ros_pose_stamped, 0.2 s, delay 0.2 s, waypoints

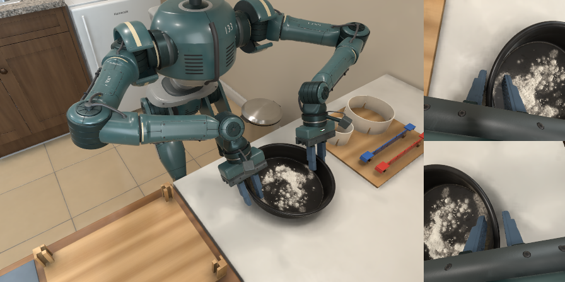R 511 -97 35, 47 12 -87, 0 -99 -13, 28. L 510 134 32, 47 -10 -88, 1 -99 11, 28. Base. Camera 827 -412 663, -61 36 -70, 50 86 1
right_pose: {position: {x: 0.5114, y: -0.0967, z: 0.0349}, orientation: {x: -0.968, y: 0.015, z: -0.243, w: 0.064}}
right_gripper: {position: 0.0275}
left_pose: {position: {x: 0.5097, y: 0.1336, z: 0.0320}, orientation: {x: 0.969, y: 0.020, z: 0.242, w: 0.054}}
left_gripper: {position: 0.0276}
base: {forward: 0.0000, left: 0.0000, turn_left: 0.000}

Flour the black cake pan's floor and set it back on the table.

right_pose: {position: {x: 0.5114, y: -0.0968, z: 0.0354}, orientation: {x: -0.969, y: 0.014, z: -0.239, w: 0.064}}
right_gripper: {position: 0.0000}
left_pose: {position: {x: 0.5092, y: 0.1335, z: 0.0322}, orientation: {x: 0.969, y: 0.021, z: 0.240, w: 0.055}}
left_gripper: {position: 0.0000}
base: {forward: 0.0004, left: 0.0001, turn_left: 0.000}
